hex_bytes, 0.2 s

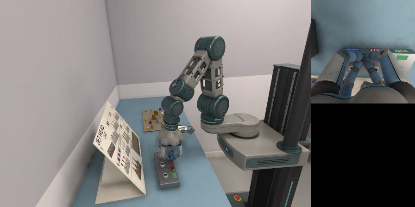R 33 520 664, -7 100 7, -61 1 -79, 8, tips 0 -13 157, 15 0 156, 0 14 157, -12 0 157. Base. Camera 568, -2 35 94, 100 6 0

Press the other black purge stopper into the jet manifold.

7F57FA7FC800800800FFF8007D481D8587FA8317E686383E7B17F3825800800800
